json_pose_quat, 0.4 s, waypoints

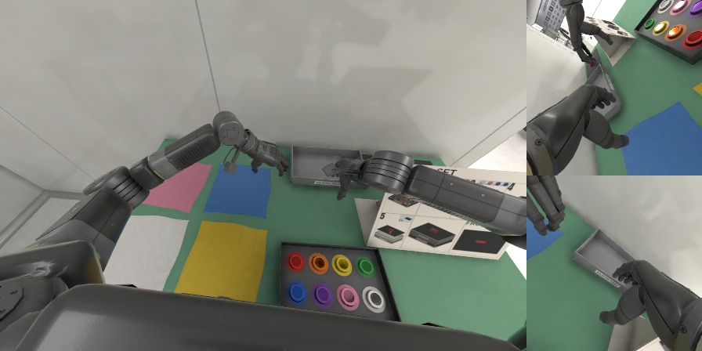R 415 -197 165, -1 0 -100, 100 1 -1, 75, tips 15 3 124, 21 93 126, 4 94 125, -12 95 122, -28 92 108. L 455 32 156, 20 0 -98, -1 100 0, 75, tips 15 -4 125, 21 -93 126, 4 -95 126, -13 -94 122, -27 -97 106. Base. Head 6 52. Camera 70 8 632, 61 6 -79, 10 -99 0
{"right": {"position": [0.415, -0.197, 0.165], "rotation": [0.001, -0.703, -0.711, 0.003], "gripper": 0.075, "thumb": [0.015, 0.003, 0.124], "index": [0.021, 0.093, 0.126], "middle": [0.004, 0.094, 0.125], "ring": [-0.012, 0.095, 0.122], "little": [-0.028, 0.092, 0.108]}, "left": {"position": [0.455, 0.032, 0.156], "rotation": [0.103, -0.003, 0.995, 0.002], "gripper": 0.075, "thumb": [0.015, -0.004, 0.125], "index": [0.021, -0.093, 0.126], "middle": [0.004, -0.095, 0.126], "ring": [-0.013, -0.094, 0.122], "little": [-0.027, -0.097, 0.106]}, "base": [0.000, 0.000, 0.000], "head": [0.105, 0.906]}

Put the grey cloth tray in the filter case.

{"right": {"position": [0.449, -0.199, 0.148], "rotation": [0.001, -0.703, -0.711, 0.001], "gripper": 0.038, "thumb": [0.015, 0.023, 0.124], "index": [0.021, 0.075, 0.126], "middle": [0.004, 0.074, 0.125], "ring": [-0.012, 0.075, 0.122], "little": [-0.027, 0.074, 0.109]}, "left": {"position": [0.491, 0.001, 0.144], "rotation": [0.105, -0.003, 0.994, 0.002], "gripper": 0.042, "thumb": [0.015, -0.021, 0.125], "index": [0.021, -0.077, 0.126], "middle": [0.004, -0.075, 0.126], "ring": [-0.013, -0.074, 0.122], "little": [-0.028, -0.081, 0.110]}, "head": [0.107, 0.905]}
